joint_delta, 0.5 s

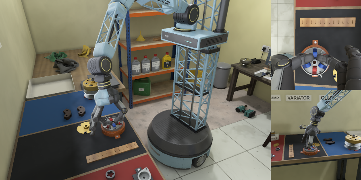R joints -4 66 24 73 -9 38 34, 839 329 49, 1 30 -95, 97 -23 -6, 7, tips 0 -18 158, 30 100 174, 0 12 160, -30 100 174. Torso joints 658. Camera 1139 996 616, -48 -74 -47, -83 55 -2

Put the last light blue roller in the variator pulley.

R475464463573476382523493t500503498i500501499m500493496r500501500
